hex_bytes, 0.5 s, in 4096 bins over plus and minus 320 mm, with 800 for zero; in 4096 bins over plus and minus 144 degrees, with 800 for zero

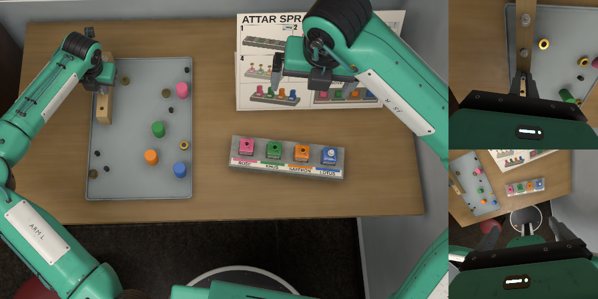R 147 783 376, -1 100 0, 99 1 -11, 110. L -337 1262 599, 0 100 -1, 99 0 -12, 11. Base. Camera 1344, 0 95 32, 100 0 0

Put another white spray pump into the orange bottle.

8008008008008008000008017FE755800800800EFB800800800
